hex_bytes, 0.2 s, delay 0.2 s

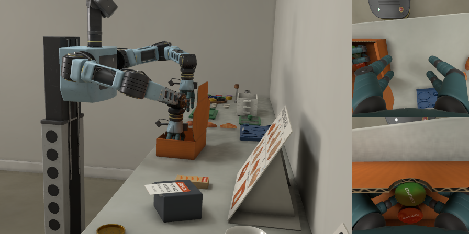R 10 503 1805, 0 100 0, 25 0 97, 31, tips 19 -24 109, 19 23 109, -19 25 110, -19 -25 110. L 59 350 2023, 0 100 1, 26 -1 97, 72, tips 19 44 131, 19 -44 131, -19 -44 131, -19 44 131. Base. Camera 502, 0 19 98, 100 -2 0

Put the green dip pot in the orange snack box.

8008008008008008009578008008008007D77F58007E47EC80080A7F28008008008008008005BC800800800800800800800800800800800800800800800
